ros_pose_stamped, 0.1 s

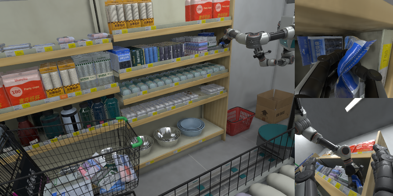R 347 8 1186, 48 42 77, -9 -85 52, 126, tips 0 -75 145, 23 74 147, 0 74 147, -23 74 147. L 655 -85 1217, 53 -71 -47, -28 38 -88, 0, tips 0 12 142, 23 5 144, 0 -5 149, -23 10 141. Base. Camera 635 2092 1518, 36 -85 -38, -93 -35 -10
right_pose: {position: {x: 0.3467, y: 0.0079, z: 1.1864}, orientation: {x: 0.227, y: 0.250, z: 0.935, w: 0.108}}
right_gripper: {position: 0.1261}
right_thumb: {thumb_x: 0.0000, thumb_y: -0.0754, thumb_z: 0.1451}
right_index: {index_x: 0.0230, index_y: 0.0737, index_z: 0.1467}
right_middle: {middle_x: 0.0000, middle_y: 0.0737, middle_z: 0.1467}
right_ring: {ring_x: -0.0230, ring_y: 0.0737, ring_z: 0.1467}
left_pose: {position: {x: 0.6548, y: -0.0855, z: 1.2165}, orientation: {x: -0.267, y: 0.814, z: -0.490, w: 0.162}}
left_gripper: {position: 0.0000}
left_thumb: {thumb_x: 0.0000, thumb_y: 0.0124, thumb_z: 0.1423}
left_index: {index_x: 0.0230, index_y: 0.0051, index_z: 0.1439}
left_middle: {middle_x: 0.0000, middle_y: -0.0053, middle_z: 0.1486}
left_ring: {ring_x: -0.0230, ring_y: 0.0099, ring_z: 0.1410}
base: {forward: 0.0000, left: 0.0000, turn_left: 0.000}

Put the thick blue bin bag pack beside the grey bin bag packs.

right_pose: {position: {x: 0.3466, y: 0.0079, z: 1.1864}, orientation: {x: 0.226, y: 0.250, z: 0.935, w: 0.108}}
right_thumb: {thumb_x: 0.0000, thumb_y: -0.0753, thumb_z: 0.1451}
right_index: {index_x: 0.0230, index_y: 0.0736, index_z: 0.1468}
right_middle: {middle_x: 0.0000, middle_y: 0.0736, middle_z: 0.1468}
right_ring: {ring_x: -0.0230, ring_y: 0.0736, ring_z: 0.1468}
left_pose: {position: {x: 0.6547, y: -0.0855, z: 1.2168}, orientation: {x: -0.267, y: 0.814, z: -0.490, w: 0.162}}
left_gripper: {position: 0.0267}
left_thumb: {thumb_x: 0.0000, thumb_y: 0.0304, thumb_z: 0.1443}
left_index: {index_x: 0.0230, index_y: -0.0249, index_z: 0.1469}
left_middle: {middle_x: 0.0000, middle_y: -0.0263, middle_z: 0.1476}
left_ring: {ring_x: -0.0230, ring_y: -0.0281, ring_z: 0.1470}
base: {forward: 0.0001, left: 0.0001, turn_left: 0.000}
